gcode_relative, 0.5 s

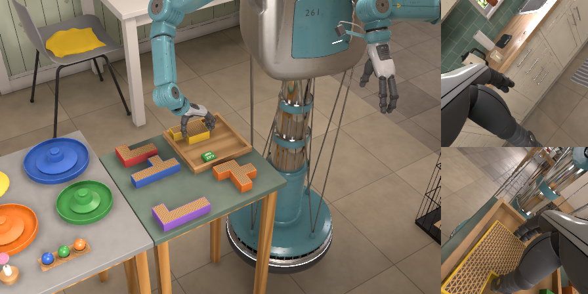R 38 -386 40, 0 1 -100, -17 99 1, 73, tips 15 2 125, 21 90 125, 4 91 125. L 472 -28 413, 0 0 -100, -100 0 0, 96, tips 15 12 123, 21 -106 124, 4 -106 125. Base. Camera 1440 -773 1237, -71 24 -66, 31 95 1

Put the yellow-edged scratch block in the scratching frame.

T1 G91 G1 X0.1 Y0.1 Z21.6 A0.0 B0.0 C0.0 S58.5
